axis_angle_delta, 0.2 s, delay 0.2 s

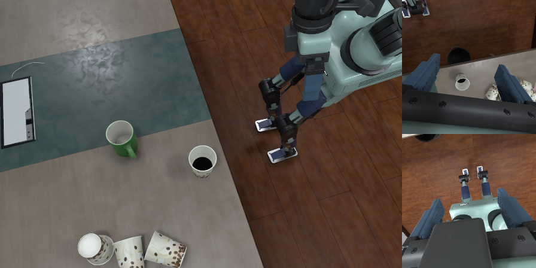R 297 10 1166, 0 0 -100, 0 -100 0, 94. L 313 314 1134, -12 23 -97, 31 93 18, 94. Camera 629 630 1662, -13 -42 -90, -96 28 1

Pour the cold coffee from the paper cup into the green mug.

right position: 0.0 0.0 0.0
left position: 3.9 -1.7 -6.0; rotation: 0.54 0.38 -0.75 21.5
